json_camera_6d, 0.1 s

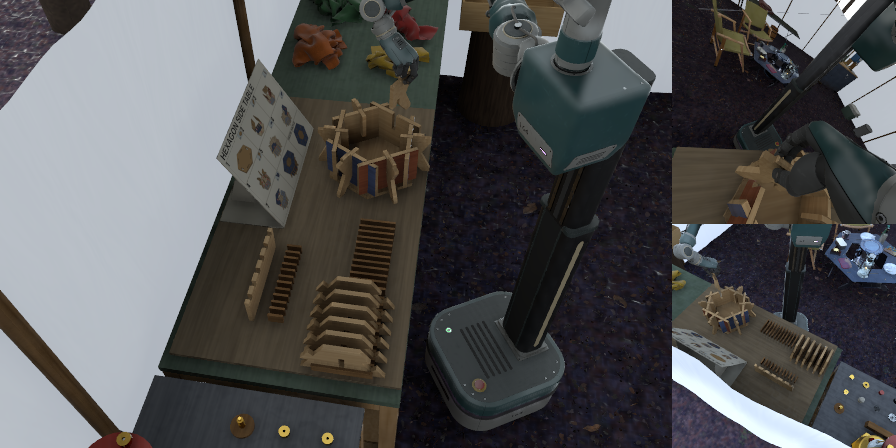R 196 -424 1784, 3 63 78, 76 49 -42, 7, tips 16 36 124, 24 58 125, 7 57 125, -10 43 55, -22 42 51. Base. Camera 2191, -4 -63 -78
{"arm": {"position": [0.196, -0.424, 1.784], "rotation": [0.644, -0.609, 0.463, 0.764, 0.486, -0.424], "gripper": 0.007, "thumb": [0.016, 0.036, 0.124], "index": [0.024, 0.058, 0.125], "middle": [0.007, 0.057, 0.125], "ring": [-0.010, 0.043, 0.055], "little": [-0.022, 0.042, 0.051]}, "base": [0.000, 0.000, 0.000]}

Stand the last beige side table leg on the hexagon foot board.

{"arm": {"position": [0.197, -0.413, 1.797], "rotation": [0.645, -0.611, 0.460, 0.764, 0.487, -0.423], "gripper": 0.000, "thumb": [0.018, 0.051, 0.119], "index": [0.023, 0.050, 0.123], "middle": [0.006, 0.050, 0.122], "ring": [-0.011, 0.043, 0.055], "little": [-0.022, 0.042, 0.051]}, "base": [0.000, 0.000, 0.000]}
